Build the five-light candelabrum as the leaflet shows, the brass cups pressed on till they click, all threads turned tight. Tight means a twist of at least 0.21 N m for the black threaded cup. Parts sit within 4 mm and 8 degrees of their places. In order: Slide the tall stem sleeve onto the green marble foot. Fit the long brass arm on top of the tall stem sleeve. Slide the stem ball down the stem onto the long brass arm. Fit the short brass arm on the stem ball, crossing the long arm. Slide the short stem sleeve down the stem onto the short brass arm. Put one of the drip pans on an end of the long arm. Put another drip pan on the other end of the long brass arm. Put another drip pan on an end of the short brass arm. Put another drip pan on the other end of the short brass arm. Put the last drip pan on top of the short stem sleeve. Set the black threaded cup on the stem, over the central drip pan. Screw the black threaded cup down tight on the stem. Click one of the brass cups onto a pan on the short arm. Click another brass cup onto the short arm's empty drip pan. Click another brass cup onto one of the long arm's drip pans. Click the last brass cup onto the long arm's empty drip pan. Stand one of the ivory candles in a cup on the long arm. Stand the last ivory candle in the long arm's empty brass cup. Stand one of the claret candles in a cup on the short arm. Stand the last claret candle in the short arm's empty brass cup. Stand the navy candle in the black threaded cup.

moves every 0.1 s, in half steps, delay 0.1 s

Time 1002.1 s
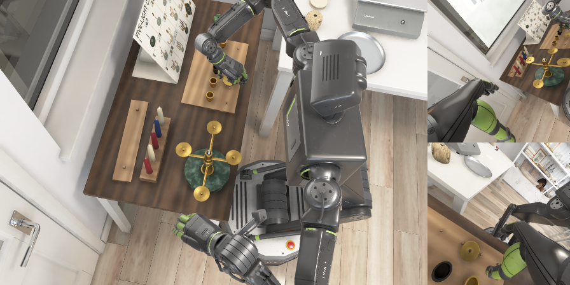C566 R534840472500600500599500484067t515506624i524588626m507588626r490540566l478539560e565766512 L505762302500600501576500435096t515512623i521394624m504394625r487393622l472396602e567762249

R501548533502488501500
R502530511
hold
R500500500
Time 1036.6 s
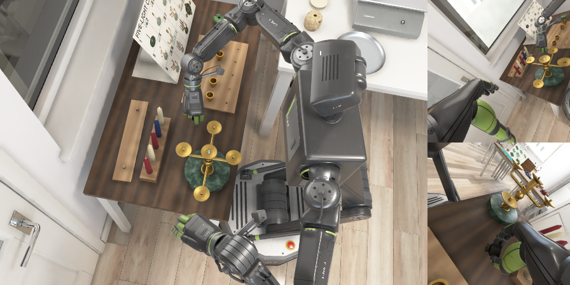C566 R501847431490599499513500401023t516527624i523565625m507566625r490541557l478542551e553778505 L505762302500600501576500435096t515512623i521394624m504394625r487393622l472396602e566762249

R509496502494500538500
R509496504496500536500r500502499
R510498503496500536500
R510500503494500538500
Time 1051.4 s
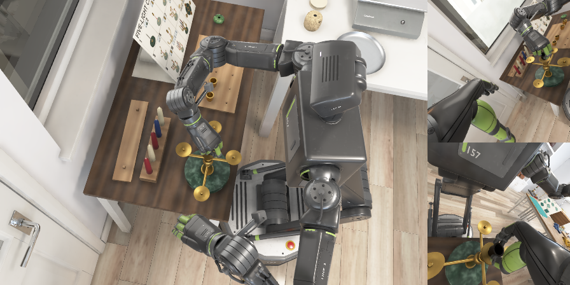C566 R511803379501600499573499432022t515528624i524565625m506566625r490543556l478542551e514782459 L505762301500600501576500435096t515512623i521394624m504394625r487393622l472396602e566762249

R502500501500586503500t501516495i498491497m500492497
R500500503499604502500
R500500503497606500500
R499500502497604500500t502515496
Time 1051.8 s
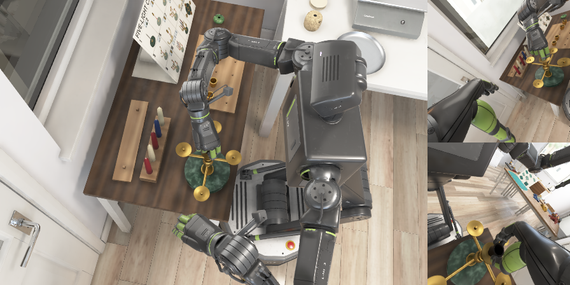C566 R512803379499600501529501404022t514528624i524565625m506566625r490543556l478542551e518782469 L505762301500600501576500435096t515512623i521394624m504394625r487393622l472396602e566762249

R499500502499604502500e506498512
R498498503500604500500
R499498504498604499500
R498498503499578502500
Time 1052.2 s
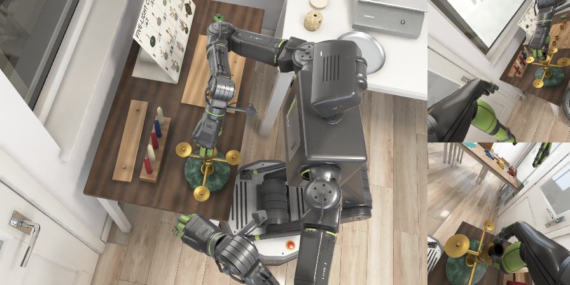C566 R512803379500600500445501417022t515528624i524565625m506566625r490543556l478542551e519781470 L505762301500600501576500435096t515512623i521394624m504394625r487393622l472396602e566762249

R498498503499536502500
R499498504
hold
Rt500515496i499492498m500494498
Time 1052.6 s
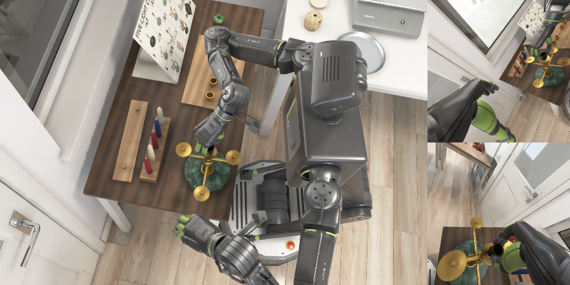C566 R511803379500600499425500433022t516528624i524565625m506566624r490543556l478542551e517781468 L505762301500600501576500435096t515512623i521394624m504394625r487393622l472396602e566762249

R500498503t500507498i499496499m500497499
R502496501t500499500i500501500m500501500
R502498501502472501500t500498500i500502500m500502500
R503498502503430500500t500496500i500504500m500504500
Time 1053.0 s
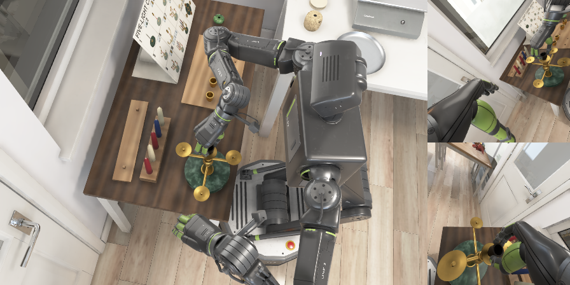C566 R511803379499600500431500428026t516526624i524566625m506567625r490543556l478542551e518781469 L505762301500600501576500435096t515512623i521394624m504394625r487393622l472396602e566762249

R505498504501404498500t499494500i500507500m500507500r500499502l500499502
R503498502498398499500i499507500r500499504
R502498501498398499500i500504500m500502500r500497505l501498505
R502496501500396500500t500499500i500501500r500499506l501497504
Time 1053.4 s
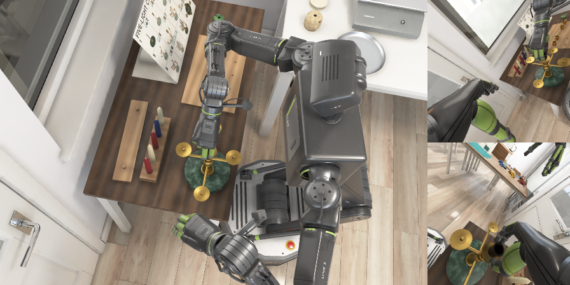C566 R512804379500600501498501400038t515520624i524574625m506574625r490541559l478541554e520781473 L505762302500600500576500435096t515512623i521394624m504394625r487393622l472396602e566762249

R502496501500396500500l501498505
R500498503500394500500m500500501r500501503l501499504
R500498503500394500500r500500502l501500502
R500498503500394500500r500500502l500500501
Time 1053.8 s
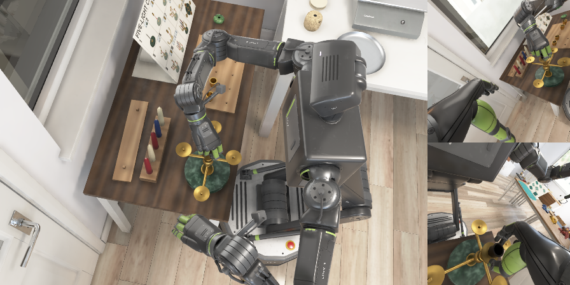C566 R511803379500600500570500428038t515520624i524574625m506573626r490541564l479539559e514780460 L505762301500600501576500435096t515512623i521394624m504394625r487393622l472396602e567762249

R502498501500418500500e477482436
R502498501500462500500
R502498504
hold
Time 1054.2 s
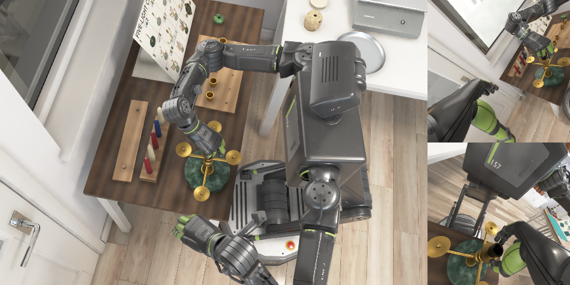C566 R511803379500600500591500458038t515520624i524574625m506573626r490540566l478539559e511778452 L505762301500600501576500435096t515512623i521394624m504394625r487393622l472396602e566763249

R503498502500500500500
R502500501t500512500i500488500m500488500
R502502501
R502502501499524502500t500502500i500499500m500498499
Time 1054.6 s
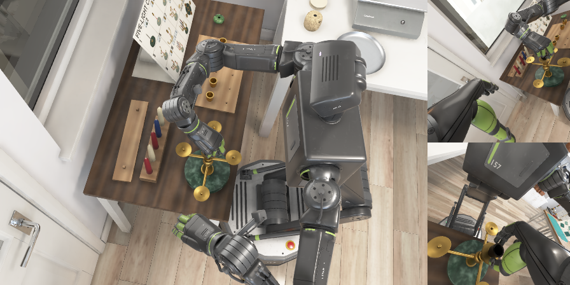C566 R511803379500600500591500458024t515526625i524565626m506566627r490540566l478539559e511778452 L505762301500600501576500435096t515512623i521394624m504394625r487393622l472396602e566763249

R503500502499566502500t500505498i499500499m500498498r500500499
R502500504499596502500t501513496i499497498m500495497r500500497l501501498
R502498504500606500500t502517495i499493498m500493497e529498579
R503498502498606499500t502513497i499495499r500500497l501501497
